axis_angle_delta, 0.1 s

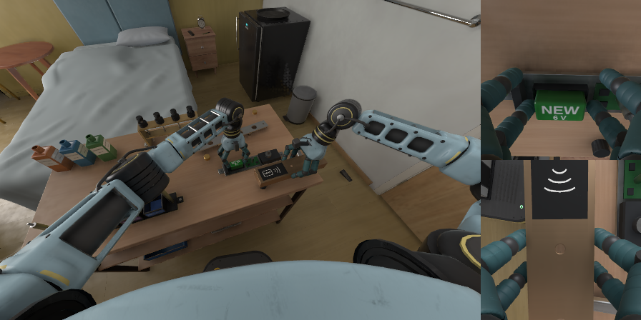R 396 -235 98, -7 37 -93, 98 18 0, 52, tips 18 -34 130, 19 33 131, -19 33 131, -19 -34 131. L 501 -42 30, -14 -3 -99, 20 -98 0, 69, tips 19 43 131, 19 -42 131, -19 -33 134, -19 35 134. Base. Camera 125 -12 568, 57 -8 -82, -14 -99 0

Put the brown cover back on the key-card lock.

right position: 0.0 0.0 0.0; rotation: -1.00 -0.08 -0.02 0.1; gripper: 3.7; thumb: 0.0 2.1 -0.5; index: 0.1 -3.3 -1.1; middle: 0.1 -3.3 -1.2; ring: 0.1 3.3 -1.0
left position: -0.1 0.0 0.8; rotation: 0.26 -0.71 -0.66 0.8; gripper: 6.8; thumb: 0.0 -0.2 -0.1; index: 0.0 0.1 0.0; middle: 0.0 -1.6 -0.4; ring: 0.0 0.9 -0.3
base: 0.0 0.0 0.0
